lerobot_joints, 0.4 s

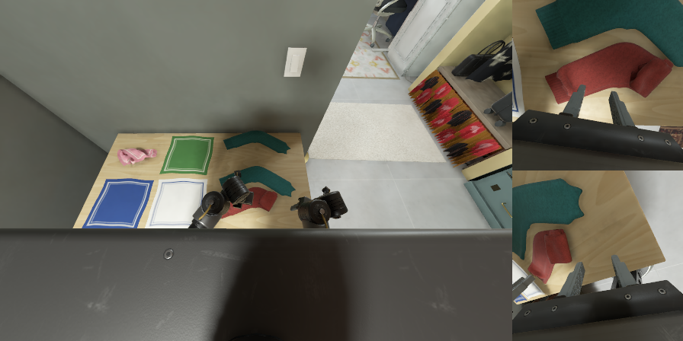R joints -12 -9 -7 113 72 -99 -46, 309 -187 862, 13 32 -94, -34 -87 -35, 50. L joints -1 3 -34 104 -20 -95 45, 356 66 866, 14 -2 -99, -16 -99 -1, 44. Torso joints 934. Base. Head 0 62. Camera 114 0 1611, 47 0 -88, 0 -100 0
{"right_j1.pos": -12.4, "right_j2.pos": -8.8, "right_j3.pos": -6.6, "right_j4.pos": 113.3, "right_j5.pos": 71.9, "right_j6.pos": -98.7, "right_j7.pos": -46.0, "right_grip.pos": 45, "left_j1.pos": -0.8, "left_j2.pos": 3.2, "left_j3.pos": -34.3, "left_j4.pos": 104.3, "left_j5.pos": -19.9, "left_j6.pos": -94.9, "left_j7.pos": 44.8, "left_grip.pos": 40, "t1.pos": 934.5, "forward.pos": 0.0, "left.pos": 0.0, "turn_left.pos": 0.0, "pan.pos": 0.1, "tilt.pos": 62.0}

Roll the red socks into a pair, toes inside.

{"right_j1.pos": -12.4, "right_j2.pos": -8.9, "right_j3.pos": -6.5, "right_j4.pos": 113.3, "right_j5.pos": 71.9, "right_j6.pos": -98.7, "right_j7.pos": -46.1, "right_grip.pos": 45, "left_j1.pos": 1.7, "left_j2.pos": -1.2, "left_j3.pos": -31.4, "left_j4.pos": 99.4, "left_j5.pos": -37.7, "left_j6.pos": -94.6, "left_j7.pos": 56.6, "left_grip.pos": 37, "t1.pos": 934.7, "forward.pos": 0.2, "left.pos": 0.0, "turn_left.pos": 0.0, "pan.pos": 0.0, "tilt.pos": 62.0}
